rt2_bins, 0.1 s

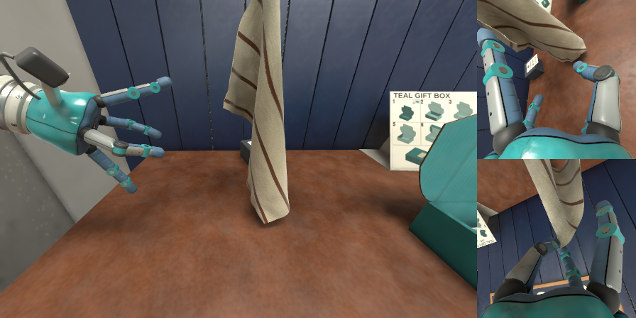R 500 -63 463, 72 -2 -70, 65 40 65, 0, tips 0 0 123, 76 0 122, 0 8 126, -75 0 122. L 411 139 225, 40 -79 -46, -90 -44 -1, 70, tips 0 42 124, 93 0 111, 0 -42 124, -95 0 110. Base. Head 0 28. Camera 168 0 323, 88 0 -47, 0 -100 0

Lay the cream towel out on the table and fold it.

0 129 128 128 134 128 120 255 128 128 128 128 128 128 128 128 128 128 128 128 129 128 129 126 127 127 113 128 128 128 128 128 128 128 128 128 128 128 128 128 128 128 128 128
